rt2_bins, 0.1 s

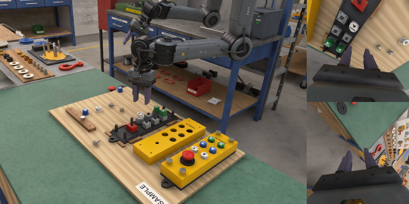R 489 -117 184, 52 15 -84, 77 35 53, 38. L 357 311 93, 0 -1 -100, 96 -29 0, 37. Base. Camera 239 1216 565, 7 -88 -47, -99 -10 5

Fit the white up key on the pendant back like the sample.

0 128 128 128 128 128 128 152 145 127 127 128 128 158 153 128 128 128
